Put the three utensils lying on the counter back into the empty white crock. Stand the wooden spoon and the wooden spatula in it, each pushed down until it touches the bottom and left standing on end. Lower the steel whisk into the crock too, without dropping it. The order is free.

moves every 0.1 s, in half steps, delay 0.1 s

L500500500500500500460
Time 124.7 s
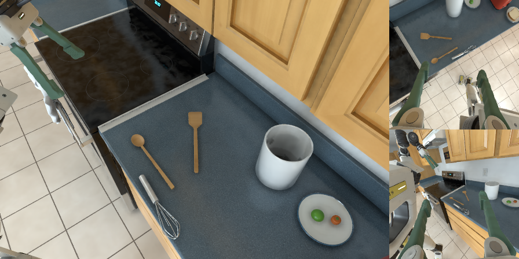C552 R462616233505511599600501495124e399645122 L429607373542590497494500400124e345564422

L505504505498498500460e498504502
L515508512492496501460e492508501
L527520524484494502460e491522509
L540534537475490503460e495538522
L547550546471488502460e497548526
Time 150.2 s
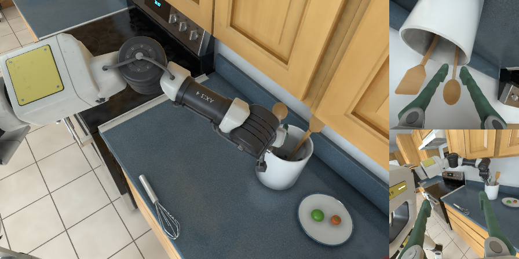C552 R462616233505511599600502495124e399645122 L565674387548562562414517549030e472597373

L435492437474494501500e482440514
L430508435467488502500e482448514
L429530437465482504500e488472513
L429550439467480506500e496486503
L429564443471476508500e503502494
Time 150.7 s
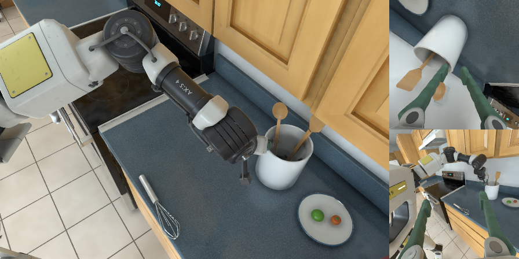C552 R462616233505511599600502495124e399646122 L547678370541577548410528533030e469587376

L429568443475474509500e507514489
L426572444478474511500e511514479
L424570446482472512500e511516475
L420560446484470512500e512512469
L416554443488470515500e511506459
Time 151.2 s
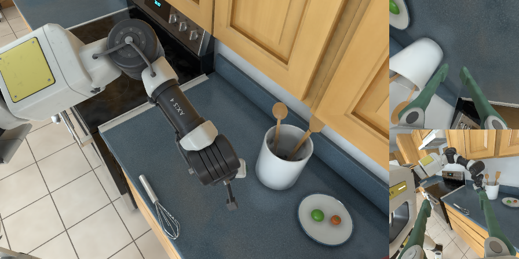C552 R462616233505511599600501495124e399645122 L527696355523588541403524504030e471590371

L410548444490468515500e512500449
L409538442492466515500e510500451
L407532442496466516500e509502449
L404524444500466516500e509506447
L405516442502464516500e505500442
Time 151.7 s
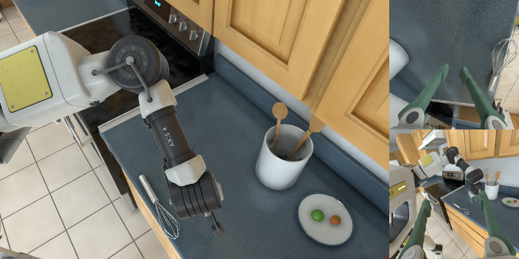C552 R462616233505511599600501495124e399645122 L505705341502592540404512476030e473590360

L407510442502466516500e505500442
L412504445504468517500e501496444
L425500456504472515500e502500456
L447498469505480511500
L470498482503488506500
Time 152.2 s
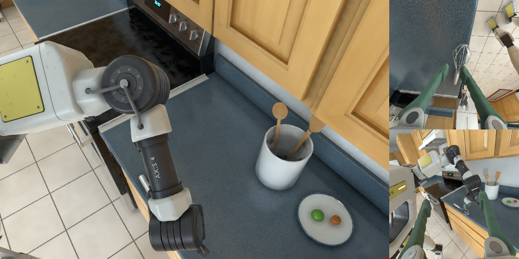C552 R462616233505511599600502495124e399645122 L482707328479589540413502450030e474590346

hold
hold
L500500500
hold
L500504500500500502540
L500510502500500500540
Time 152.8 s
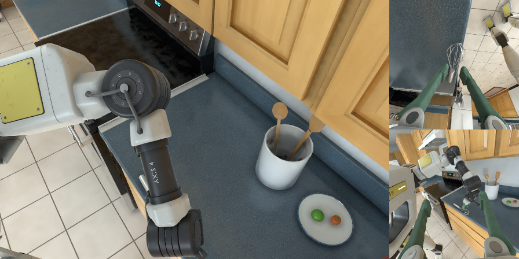C552 R462616233505511599600501495124e399645122 L480707326476588540415500447030e474591344

L499520504500500500540
L497530506500500500540
L495540505500500500536
L497542506
L497540506
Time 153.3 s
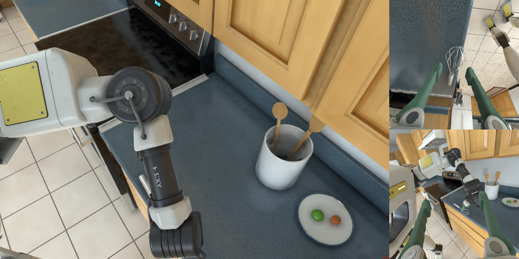C552 R462616233505511599600501495124e399645122 L479714327475588540415500447076e476597344

L497536506
L497534506
L498528504
L498520502
L500512500
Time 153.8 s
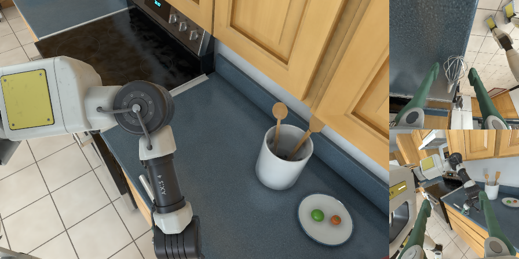C552 R462616233505511599600501495124e399645122 L478723329475588540415500447077e476603343

L500506500
hold
hold
L500502500500500500460
L500502500500500500460
L500500500500500500460
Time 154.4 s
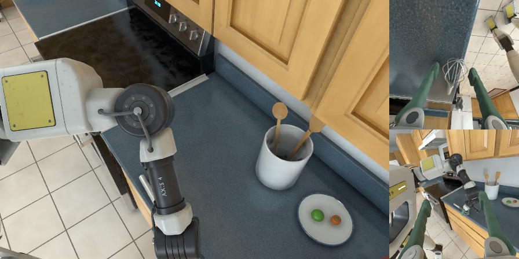C552 R462616233505511599600501495124e399645122 L479724329475588540415500447077e476604343

hold
L500500500500500500460
L498500500500500500460
L500500500500500500460
L500500502500500500490
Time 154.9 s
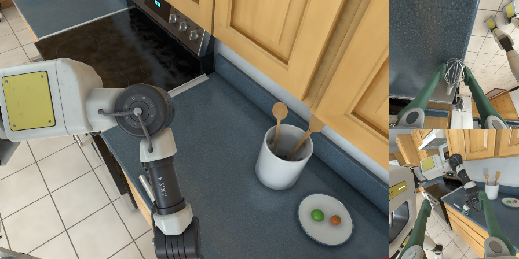C552 R462616233505511599600501495124e399645122 L478724329475588540415500447043e476604343

L500498502500500500490
L500492500498500500490
L506482501496502498500
L522462503495502491500
L537444507494504487500
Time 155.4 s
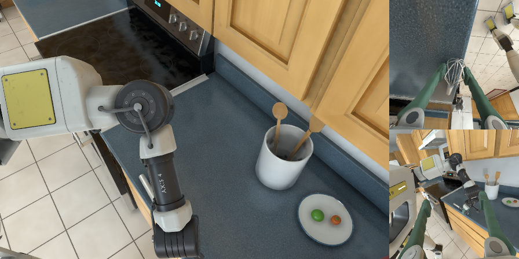C552 R462616233505511599600502495124e399645122 L479722329477589539415501448042e476600347

L559432511490506483500e484430544
L575428514487508476500e482428550
L585424515487508474500e477432554
L587426517487508474500e473438555
L587424517487508472500
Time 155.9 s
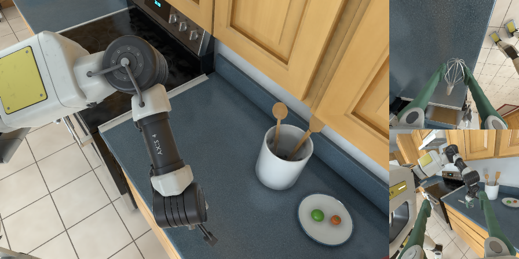C552 R462616233505511599600501495124e399645122 L495705332495595531413511452042e472585357

L585422517489508472500
L583418515489508472500
L583420516490506470500e474478563
L581418516490506470500e474484565
L578416518490506470500
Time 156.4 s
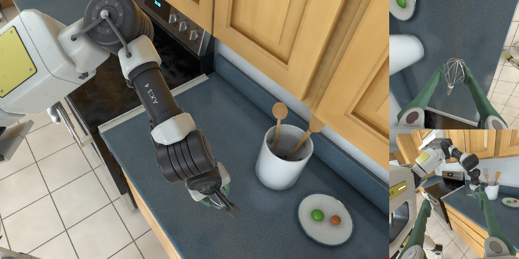C552 R462616233505511599600502495124e399645122 L520682336524595519415530456042e464573375

L577412516488508470500e468484560
L573414515488508470500e472500563
L572412517488506470500e472504561
L574410517488506468500e474512559
L572412517486506468500e475516557
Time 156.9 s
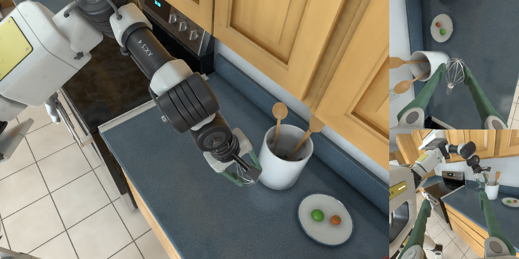C552 R462616233505511599600501495124e399645122 L540658341549587506423547457042e456572391

L570418517484506468500e470516559
L568432517482506467500e468518558
L561450516482504469500
L543472513485502478500
L527486507490502485500
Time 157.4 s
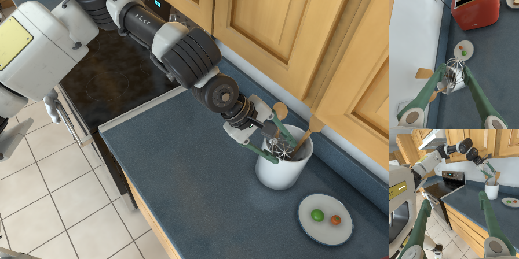C552 R462616233505511599600501495124e399645122 L557641346571570492436560452042e450578404

L514496504
L504500501498500498500
hold
hold
L502500502497500496500
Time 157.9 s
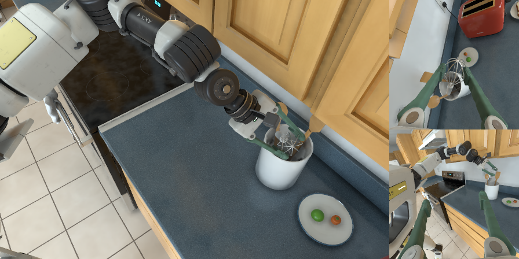C552 R462616233505511599600501495124e399645122 L560640346574566489438561450042e449579406

L505502505491500493500
L512514514483498490500
L519528525475496487500
L522546535471496488500
L525558541471494490500
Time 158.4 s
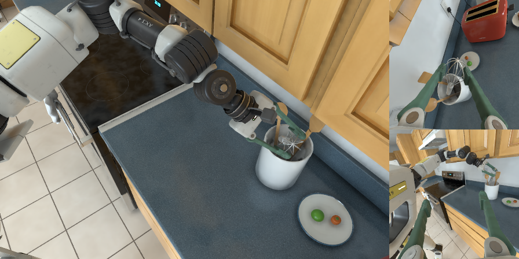C552 R462616233505511599600502495124e399645122 L563644350580558482444558441042e445590415

L527564542471490492500
L529566540468488496500
L530562534468486500500e499544510
L528558532469484504500e506536501
L525556525471484508500e511526493
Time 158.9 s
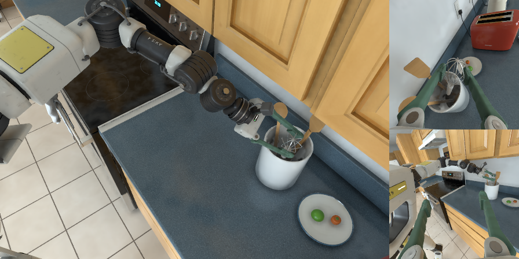C552 R462616233505511599600502495124e399645122 L571661360583550476453540421042e444603419

L521554523472484511500
L516548516477486509500
L511544511481488510500
L507534507487492506500
L504524502494496503500
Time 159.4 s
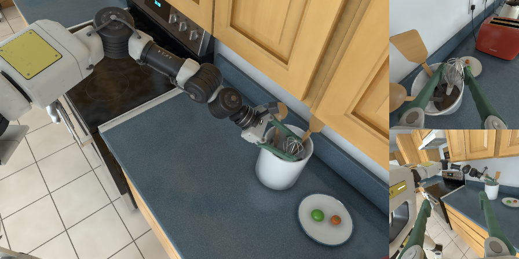C552 R462616233505511599600502495124e399645122 L575673365582551475461519410042e447608417

L502514500
L498516500
hold
L500518502
hold
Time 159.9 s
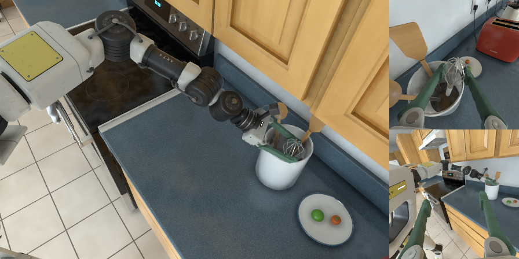C552 R461616233505511599600501495124e399645122 L576675365583550475463516409042e447610416

hold
L498514504
L499510504
L500506502
L500502500
hold
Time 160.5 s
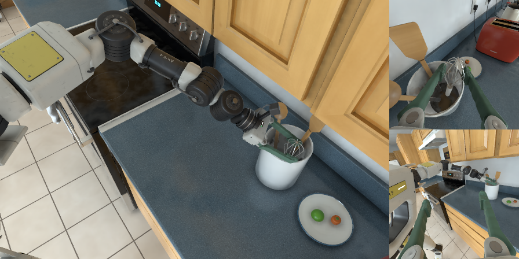C552 R462616233505511599600502495124e399645122 L576675365582551475462516409042e447610416

hold
L498502502500500502535
hold
L500502500
hold
hold
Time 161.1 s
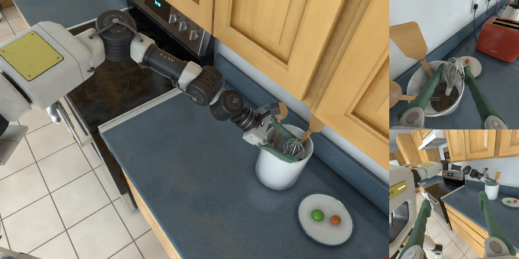C552 R462616233505511599600501495124e399645122 L576675365582551475462516409042e447609416

hold
hold
hold
hold
hold
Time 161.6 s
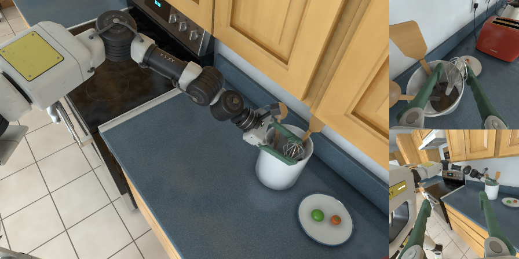C552 R462616233505511599600502495124e399645122 L576675365582552475462515409063e448609416

hold
hold
hold
L494498503
L481494508
L460488513
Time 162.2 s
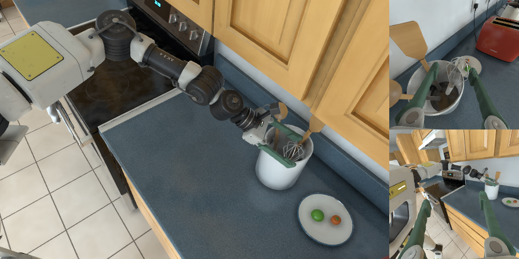C552 R462616233505511599600502495124e399645122 L575675365582552475462515409077e447609417

L441482519
L425476523
L413474521e425492553
L407476514
L406476508500502500500
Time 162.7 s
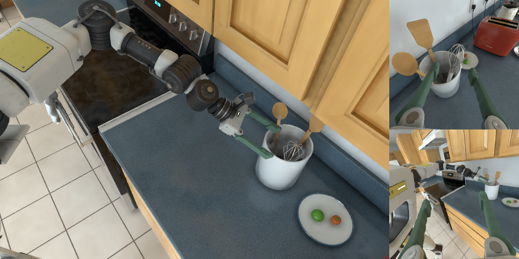C552 R462616233505511599600501495124e399645122 L554668370582551475463516409077e429608430

L409480505
L415480505498502500500
L435486504
L460490501
L482496500
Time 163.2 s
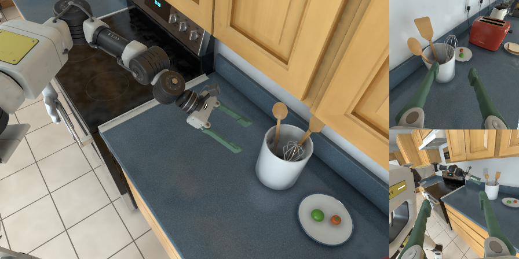C552 R461616233505511599600501495124e399645122 L535664372582551474462515409077e413611438

hold
hold
hold
hold
hold
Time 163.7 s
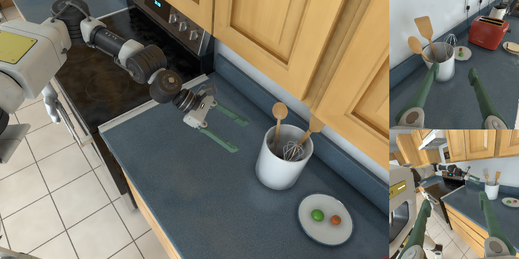C552 R462616233505511599600501495124e399645122 L534664372582551474462515409077e411611439

hold
hold
hold
hold
hold
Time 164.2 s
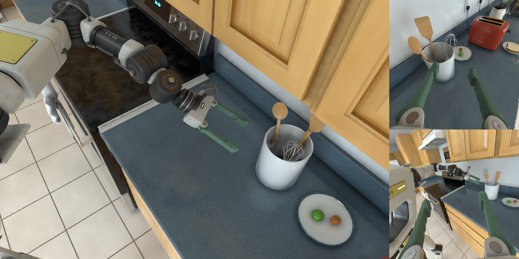C552 R462616233505511599600501495124e399645122 L534664372582551474462515409077e411611439

done
